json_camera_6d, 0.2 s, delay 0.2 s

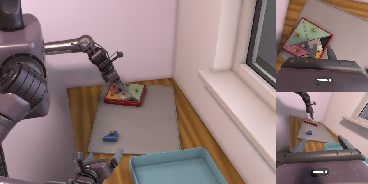R -111 210 1259, 30 -40 86, 87 -25 -42, 110. L -75 -24 1787, 52 66 55, 28 47 -83, 33. Base. Camera 959, 1 -87 -49
{"right": {"position": [-0.111, 0.210, 1.259], "rotation": [-0.382, -0.881, -0.280, 0.874, -0.247, -0.417], "gripper": 0.110}, "left": {"position": [-0.075, -0.024, 1.787], "rotation": [0.809, -0.584, -0.063, 0.278, 0.475, -0.835], "gripper": 0.033}, "base": [0.000, 0.000, 0.000]}

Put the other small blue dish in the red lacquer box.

{"right": {"position": [-0.111, 0.211, 1.259], "rotation": [-0.383, -0.880, -0.280, 0.874, -0.248, -0.418], "gripper": 0.110}, "left": {"position": [-0.086, 0.011, 1.722], "rotation": [0.843, -0.462, -0.275, -0.013, 0.494, -0.869], "gripper": 0.033}, "base": [0.000, 0.000, 0.000]}
